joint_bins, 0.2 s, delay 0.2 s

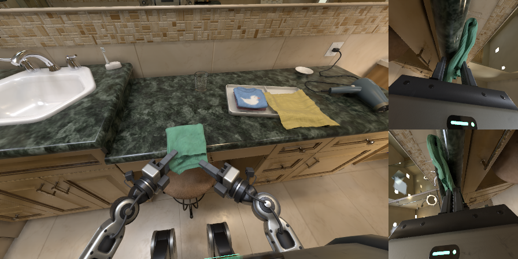R joints -34 4 -7 124 -105 35 12, 335 -61 6, 73 67 -15, -11 -10 -99, 3. L joints -22 15 -22 118 -126 16 40, 379 39 0, 78 -61 -14, 11 -9 99, 34. Torso joints 316. Base. Head -6 48. Camera 118 -8 432, 67 -7 -74, -10 -99 0

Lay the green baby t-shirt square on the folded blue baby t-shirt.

128 128 128 128 128 128 128 12 128 126 129 129 127 130 129 43 128 128 128 128 128 128
